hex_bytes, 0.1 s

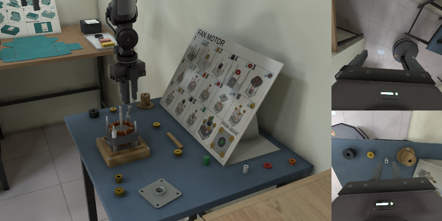R -124 491 1058, 0 100 0, 84 0 55, 28. L -517 236 1340, 0 100 0, 66 0 -75, 110. Base. Camera 546, 0 46 89, 100 0 0

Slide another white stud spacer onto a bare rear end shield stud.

7FA80C840800800800BDE800800800800800800000800800800
